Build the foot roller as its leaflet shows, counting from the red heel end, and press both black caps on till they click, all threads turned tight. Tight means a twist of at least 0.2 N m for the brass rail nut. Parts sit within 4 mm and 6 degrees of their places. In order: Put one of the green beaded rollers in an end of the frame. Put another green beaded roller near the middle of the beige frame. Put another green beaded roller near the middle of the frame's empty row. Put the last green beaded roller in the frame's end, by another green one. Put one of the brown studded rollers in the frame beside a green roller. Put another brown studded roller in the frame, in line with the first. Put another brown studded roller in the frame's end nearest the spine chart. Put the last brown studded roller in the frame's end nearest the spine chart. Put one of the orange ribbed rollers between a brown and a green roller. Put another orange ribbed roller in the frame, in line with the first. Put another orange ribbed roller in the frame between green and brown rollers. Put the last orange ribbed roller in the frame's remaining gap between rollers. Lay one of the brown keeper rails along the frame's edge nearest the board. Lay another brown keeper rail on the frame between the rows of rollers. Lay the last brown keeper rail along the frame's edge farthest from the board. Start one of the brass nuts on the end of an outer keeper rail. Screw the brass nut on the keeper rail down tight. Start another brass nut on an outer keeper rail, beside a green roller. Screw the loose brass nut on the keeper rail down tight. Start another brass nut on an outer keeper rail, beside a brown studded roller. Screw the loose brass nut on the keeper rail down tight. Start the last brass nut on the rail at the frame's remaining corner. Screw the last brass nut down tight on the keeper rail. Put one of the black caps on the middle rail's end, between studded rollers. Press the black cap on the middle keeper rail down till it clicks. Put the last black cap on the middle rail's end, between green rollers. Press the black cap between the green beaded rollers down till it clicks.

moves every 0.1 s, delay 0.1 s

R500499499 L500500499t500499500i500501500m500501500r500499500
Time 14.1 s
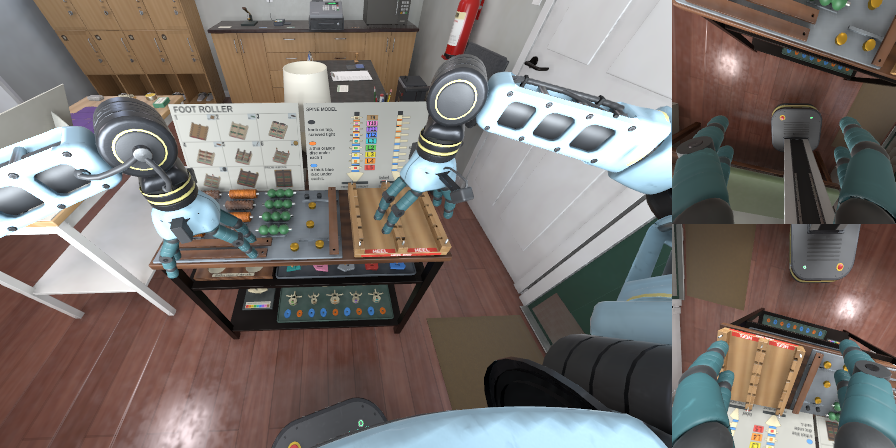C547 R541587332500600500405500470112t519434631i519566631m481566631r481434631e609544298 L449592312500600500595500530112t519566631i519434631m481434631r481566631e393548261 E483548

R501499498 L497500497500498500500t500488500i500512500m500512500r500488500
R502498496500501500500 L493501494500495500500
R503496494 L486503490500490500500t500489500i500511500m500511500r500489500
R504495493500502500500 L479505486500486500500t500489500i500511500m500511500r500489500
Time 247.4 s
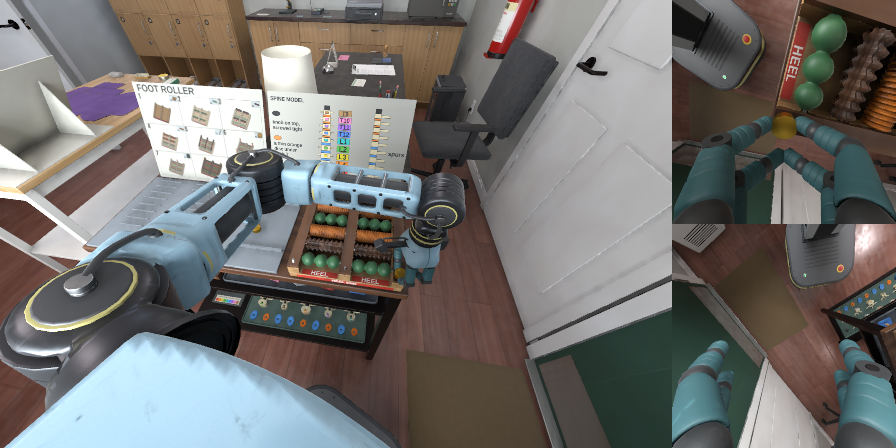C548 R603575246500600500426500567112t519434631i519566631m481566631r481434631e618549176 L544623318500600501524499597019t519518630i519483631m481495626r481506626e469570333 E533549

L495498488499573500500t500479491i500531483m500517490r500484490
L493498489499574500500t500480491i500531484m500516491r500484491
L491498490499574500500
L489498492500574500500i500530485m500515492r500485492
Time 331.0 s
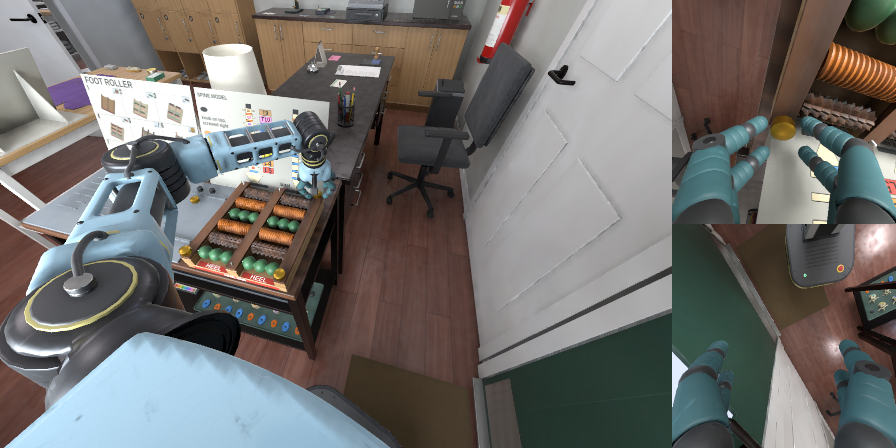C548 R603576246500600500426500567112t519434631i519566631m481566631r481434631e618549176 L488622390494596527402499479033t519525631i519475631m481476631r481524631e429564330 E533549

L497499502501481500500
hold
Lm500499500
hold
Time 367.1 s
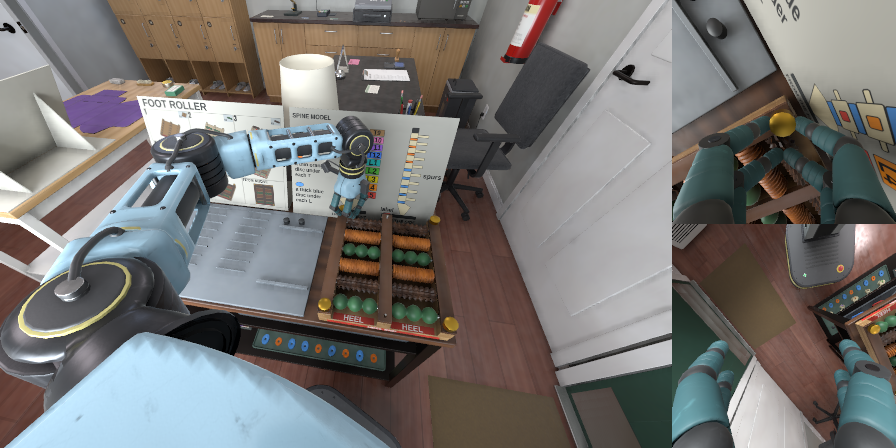C548 R603575246500600500426500567112t519434631i519566631m481566631r481434631e618549177 L512623366500600501584499555020t518517631i519480631m481493627r481507627e442563334 E533549

L488501494499574500500
L487501496499574500500
L486501499499574500500e491496498
L487500502496573501500
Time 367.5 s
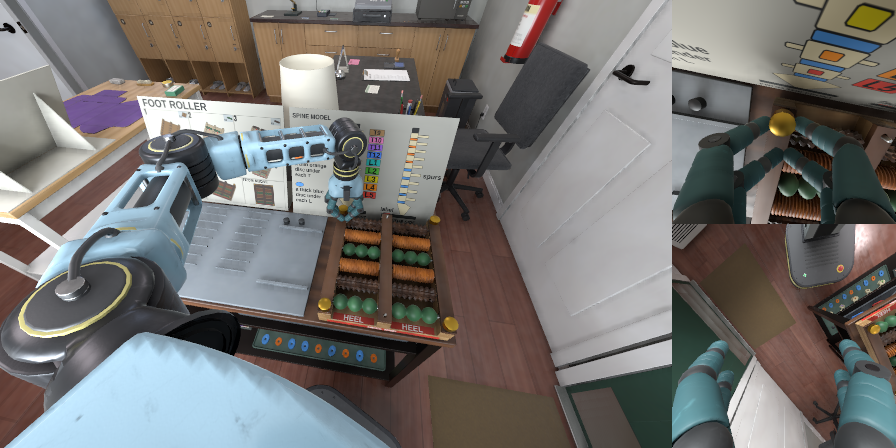C548 R603575246500600500426500567112t519434631i519566631m481566631r481434631e619549177 L508623365500600500596500472020t518517631i519480631m481493627r481507627e438563333 E533549

L488500505493573504500
L490499507492573507500
L492499509492574510500
L495499510494574511500
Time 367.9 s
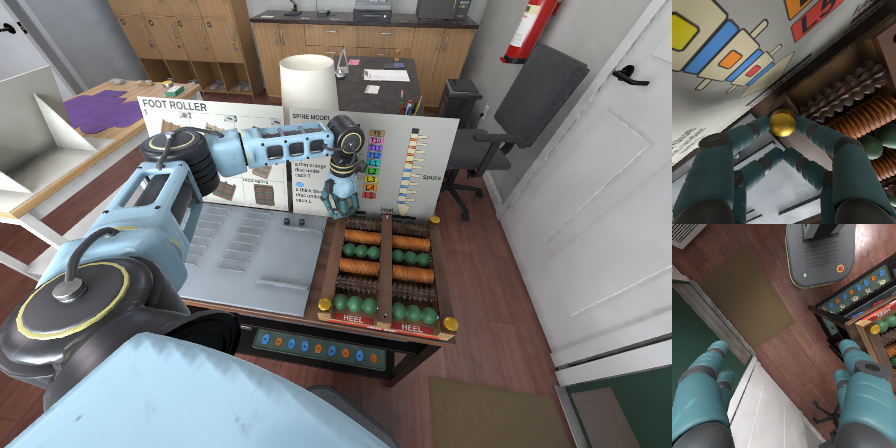C548 R603575246500600500426500567112t519434631i519566631m481566631r481434631e618549177 L504622368490599495542500409020t518517631i519480631m481493627r481507627e442562334 E533549

L497499511496573512500
L500499510500573513500
L502499509502571512500
L502499508503562509500
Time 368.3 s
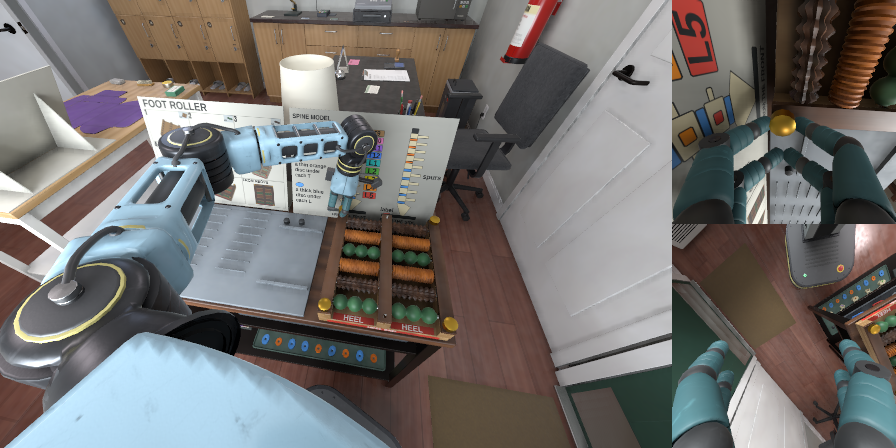C548 R603575246500600500426500567112t519434631i519566631m481566631r481434631e618549177 L504622372477597510461500408020t518517631i519480631m481493627r481507627e447561335 E533549

L502500506502549505500
L501500504501533502500
L500500502500519501500
L500500501500509500500
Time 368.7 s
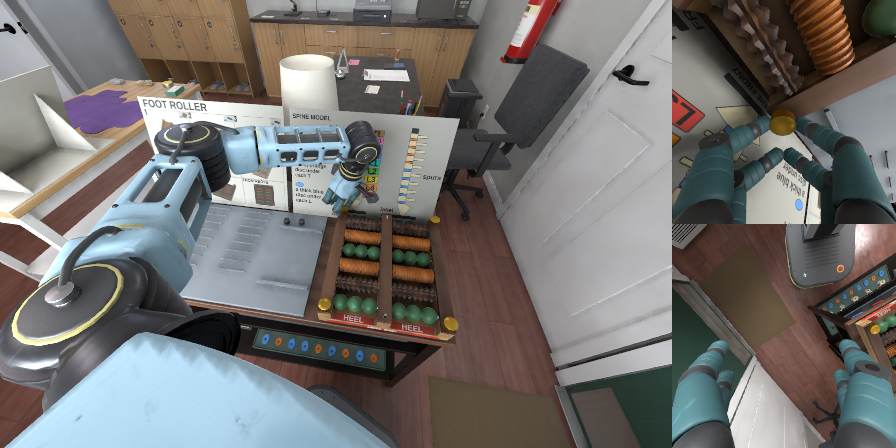C548 R603575246500600500426500567112t519434631i519566631m481566631r481434631e618549177 L505622373480596519431500428020t518517631i519480631m481493627r481507627e445560335 E533549

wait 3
Lt500493498i500511497
Lt500498499i500504499m500501500r500499500
Lt500501500i500499500m500499500r500501500
Lt500503500i500497500m500497500r500503500
Lt500505500i500495500m500495500r500505500
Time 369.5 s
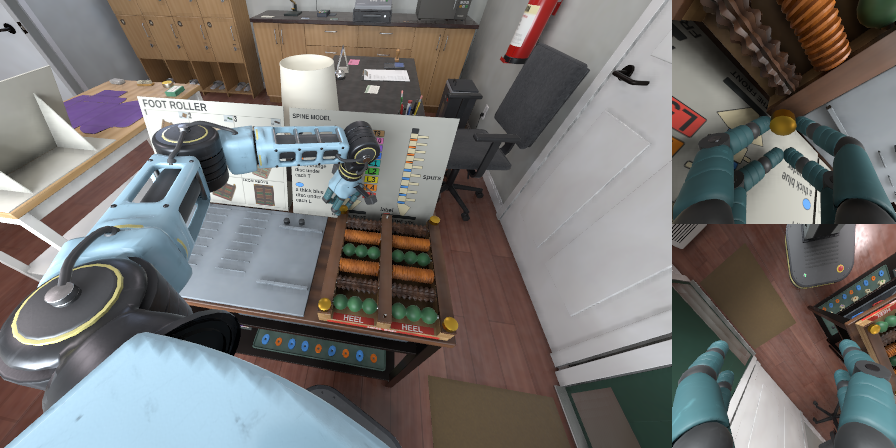C548 R603575246500600500426500567112t519434631i519566631m481566631r481434631e618549176 L505622373481596519428500430023t518519631i519479631m481492628r481507628e445560335 E533549

L500500499500497500500t500507500i500492500m500488502r500512502
L503500495500487500500t500505500i500496500m500488503r500513503e511499502
L506500491500473500500t500502500i500501500m500489503r500511503e515498502
L503500492499456497500i500502500r500507502
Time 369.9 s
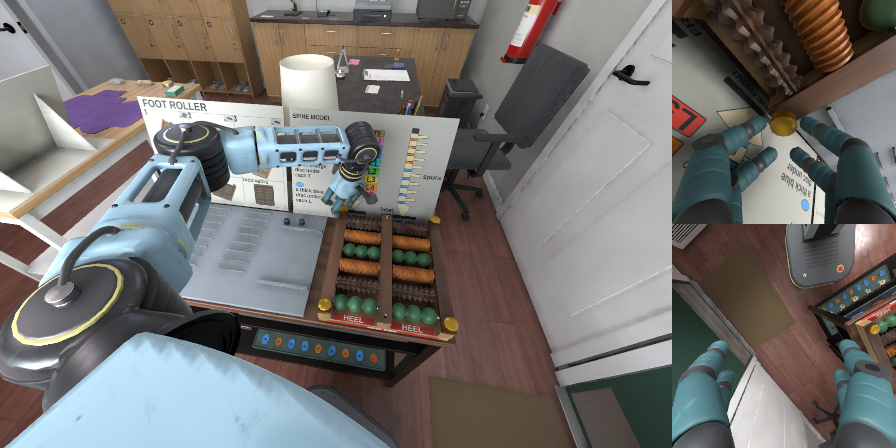C548 R603575246500600500426500567112t519434631i519566631m481566631r481434631e619549176 L506622372479596517435499424036t518525631i519473631m481481630r481518630e447559335 E533549

L498500495498442493500m500496501r500504501
L492500495498433490500
L490500493499430488500r500502500
L493501491502428488500m500499500
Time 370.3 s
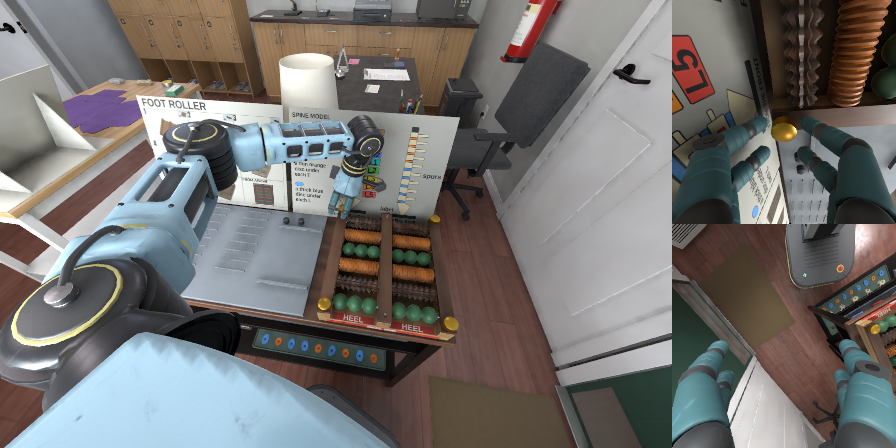C548 R603575246500600500426500567112t519434631i519566631m481566631r481434631e618549176 L505622370481598501496500400034t518525631i519475631m481476631r481523631e446560335 E533549

L498501490504428489500
L503501489507428490500
L506501490508428491500
L508501492507428495500
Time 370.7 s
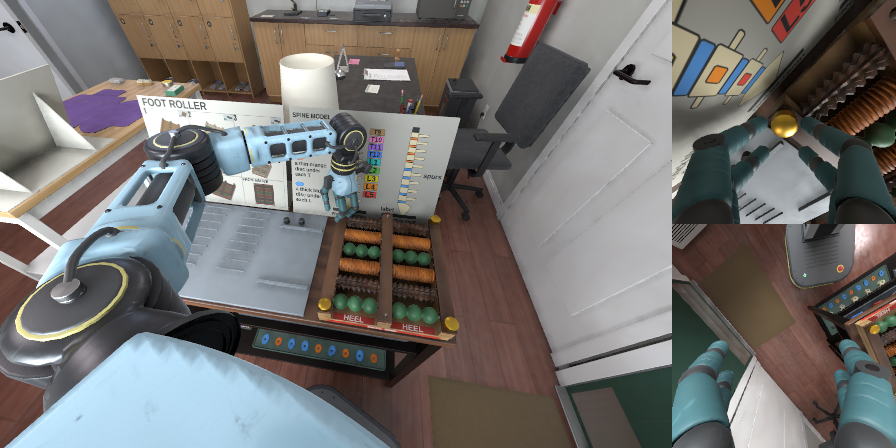C548 R603575246500600500426500567112t519434631i519566631m481566631r481434631e619549177 L506622367496600497572501430033t518525631i519475631m481476631r481525631e439562333 E533549

L510499495503428497500e500498500
L511498498497428499500e508498502
L511498501493428499500e510501502
L509498504490428497500e506503501
